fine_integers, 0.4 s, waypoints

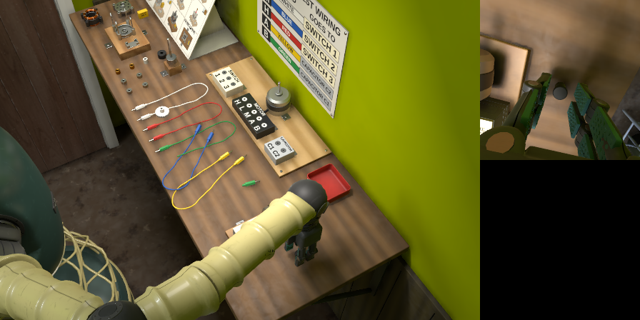R 775 -367 46, -1 0 -100, 19 -98 0, 36. Camera 473 -914 1246, 17 57 -80, 95 -31 -2
77524,-36693,4557,31244,2951,-101,3616

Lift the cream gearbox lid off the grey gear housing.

72089,-33022,10006,31239,2953,-115,2623
